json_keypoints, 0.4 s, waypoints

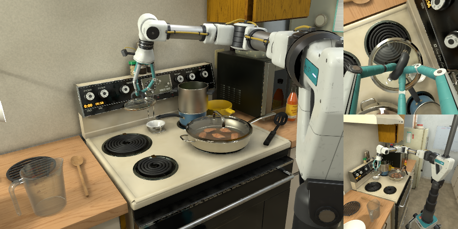R 615 -520 236, 24 -10 -96, -18 -98 6, 7, tips 0 -15 198, 4 7 196, -5 6 196. Base. Camera 201 616 601, 22 -90 -37, -97 -22 -4
{"arm": {"points": [585.8, -507.8, 351.5, 617.5, -506.5, 235.0, 612.7, -533.1, 236.5], "thumb": [0.0, -14.5, 198.0], "index": [3.6, 6.8, 196.1], "middle": [-4.5, 6.2, 195.7]}, "base": [0.0, 0.0, 0.000]}

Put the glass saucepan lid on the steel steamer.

{"arm": {"points": [456.8, -629.4, 402.9, 493.4, -622.7, 286.8, 480.6, -664.2, 288.5], "thumb": [0.0, 11.4, 188.1], "index": [-16.8, -13.7, 183.1], "middle": [17.5, -11.8, 183.7]}, "base": [0.0, 0.1, 0.000]}
